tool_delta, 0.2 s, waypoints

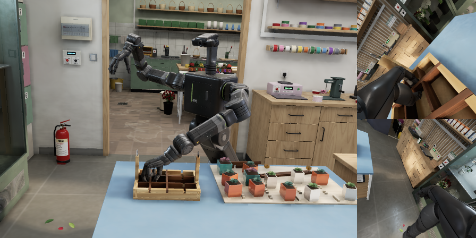R -340 247 1998, 0 100 0, -71 0 -71, 96, tips 15 -12 123, 21 106 124, 4 106 125, -13 107 122, -28 104 102. L -90 630 1284, -16 97 -18, 99 16 0, 4, tips 15 -37 124, 24 -57 126, 6 -56 126, -11 -43 56, -22 -42 51. Base. Camera 657, 1 26 97, 100 -5 0

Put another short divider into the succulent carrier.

R500500500 L500501501500500500503t500502500i500498500m500498500r500500500l500500500
